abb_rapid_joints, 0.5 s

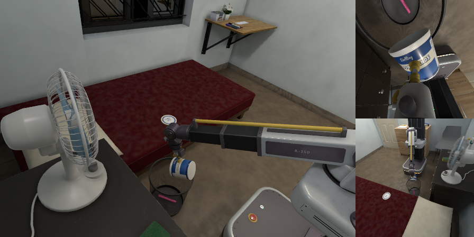R joints -21 68 125 130 0 -88 -166, 623 224 113, -32 -13 -94, 14 -99 8, 0. Torso joints 379. Camera 168 816 975, 52 -59 -62, -67 -73 14
MoveAbsJ [-21.4,68.1,124.9,129.5,-0.1,-88.2,-166.0], vmax, fine, tool0;
g_MoveTo 0.0;
Set_torso [378.7];

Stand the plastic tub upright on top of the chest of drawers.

MoveAbsJ [-21.9,68.7,120.8,125.4,0.0,-87.1,-166.1], vmax, fine, tool0;
